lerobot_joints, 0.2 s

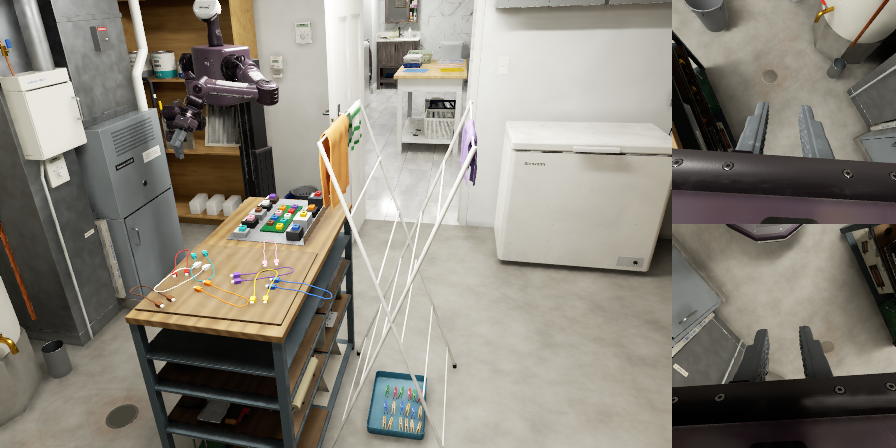R joints 7 -5 -43 105 2 -113 41, 371 49 176, 0 0 -100, 0 100 0, 29. L joints 45 72 -47 132 -70 -41 133, 482 251 297, 64 0 -76, 0 -100 0, 29. Torso joints 873. Base. Camera 1449 2161 848, -64 -64 -43, -69 72 -4
{"right_j1.pos": 6.9, "right_j2.pos": -5.4, "right_j3.pos": -42.7, "right_j4.pos": 104.8, "right_j5.pos": 2.3, "right_j6.pos": -113.4, "right_j7.pos": 40.8, "right_grip.pos": 26, "left_j1.pos": 44.8, "left_j2.pos": 71.7, "left_j3.pos": -47.1, "left_j4.pos": 132.4, "left_j5.pos": -69.6, "left_j6.pos": -41.4, "left_j7.pos": 133.2, "left_grip.pos": 26, "t1.pos": 872.8, "forward.pos": 0.0, "left.pos": 0.0, "turn_left.pos": 0.0}

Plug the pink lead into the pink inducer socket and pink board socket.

{"right_j1.pos": 7.1, "right_j2.pos": -5.6, "right_j3.pos": -42.5, "right_j4.pos": 104.5, "right_j5.pos": 2.3, "right_j6.pos": -113.3, "right_j7.pos": 40.7, "right_grip.pos": 26, "left_j1.pos": 44.8, "left_j2.pos": 71.4, "left_j3.pos": -47.1, "left_j4.pos": 132.0, "left_j5.pos": -69.6, "left_j6.pos": -41.4, "left_j7.pos": 133.0, "left_grip.pos": 26, "t1.pos": 872.8, "forward.pos": 8.5, "left.pos": -1.6, "turn_left.pos": 0.8}
